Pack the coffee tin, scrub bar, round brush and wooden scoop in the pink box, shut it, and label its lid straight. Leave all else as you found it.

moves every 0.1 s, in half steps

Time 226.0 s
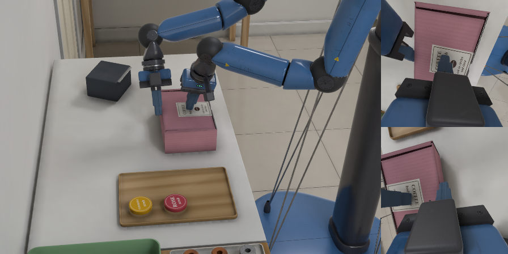C535 R480749616511586449401505487000e547679670 L503746623477594524597521512000e593693585

L516490504
L534480506
L548486507
L550500508
L535514506
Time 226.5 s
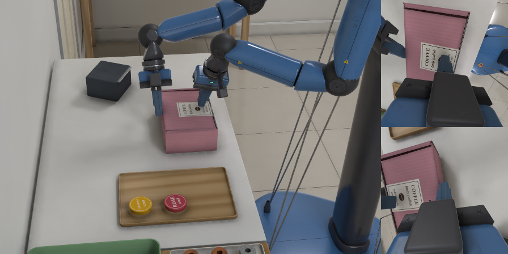C535 R481749616512586450401506487000e547679670 L513744625476594524597522512000e601695583

L518520502
L506514499
hold
hold
hold
R490472516 L500474500
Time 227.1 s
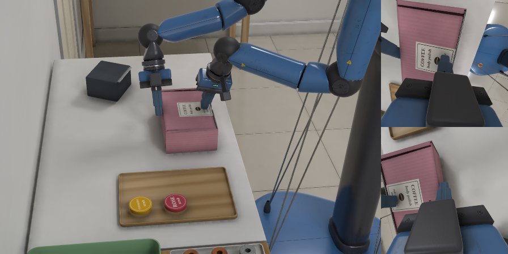C535 R481749616512585450401506487000e547679670 L514746625476594524597522512000e603695582

R482444535500500500540 L501448496500500500540
R482438559500500500540 L503442472500500502540
R485444581500500500540 L507452444497500503540
R487446598500500500540 L511468418495498503540
R490450602500500500540 L513480402493498503540
